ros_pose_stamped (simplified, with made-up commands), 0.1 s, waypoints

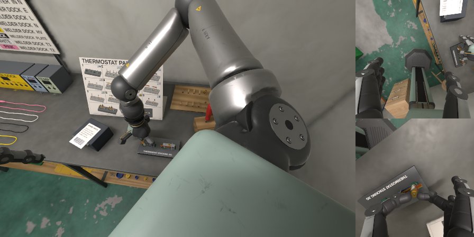R 420 -218 53, 1 1 -100, 100 6 1, 8, tips 0 -15 129, 23 83 143, 0 11 130, -23 81 144. L 398 103 361, 0 0 -100, 0 -100 0, 126, tips 0 76 145, 23 -74 147, 0 -74 147, -23 -74 147. Base. Head -52 52. Camera 101 -60 638, 38 -48 -79, -79 -62 0
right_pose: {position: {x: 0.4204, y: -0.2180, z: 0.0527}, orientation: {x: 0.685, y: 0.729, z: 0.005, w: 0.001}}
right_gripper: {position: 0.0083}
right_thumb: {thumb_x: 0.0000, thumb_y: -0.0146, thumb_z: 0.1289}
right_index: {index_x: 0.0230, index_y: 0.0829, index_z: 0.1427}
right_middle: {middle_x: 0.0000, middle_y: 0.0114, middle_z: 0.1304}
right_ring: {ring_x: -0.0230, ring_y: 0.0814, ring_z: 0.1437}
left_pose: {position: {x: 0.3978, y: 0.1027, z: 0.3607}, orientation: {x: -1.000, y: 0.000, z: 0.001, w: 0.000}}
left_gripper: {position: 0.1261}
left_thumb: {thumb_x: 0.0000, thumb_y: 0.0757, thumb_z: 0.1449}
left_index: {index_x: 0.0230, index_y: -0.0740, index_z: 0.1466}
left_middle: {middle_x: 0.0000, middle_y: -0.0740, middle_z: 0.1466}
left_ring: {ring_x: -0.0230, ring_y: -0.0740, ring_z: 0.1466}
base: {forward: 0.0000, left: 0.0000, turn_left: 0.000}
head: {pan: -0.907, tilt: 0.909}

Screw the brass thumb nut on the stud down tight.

right_pose: {position: {x: 0.4200, y: -0.2179, z: 0.0519}, orientation: {x: 0.679, y: 0.734, z: 0.008, w: 0.002}}
right_gripper: {position: 0.0066}
right_thumb: {thumb_x: 0.0000, thumb_y: -0.0156, thumb_z: 0.1289}
right_index: {index_x: 0.0230, index_y: 0.0834, index_z: 0.1430}
right_middle: {middle_x: 0.0000, middle_y: 0.0114, middle_z: 0.1314}
right_ring: {ring_x: -0.0230, ring_y: 0.0826, ring_z: 0.1430}
left_pose: {position: {x: 0.3978, y: 0.1025, z: 0.3606}, orientation: {x: -1.000, y: 0.000, z: 0.001, w: 0.000}}
base: {forward: 0.0002, left: 0.0002, turn_left: 0.000}
head: {pan: -0.897, tilt: 0.908}
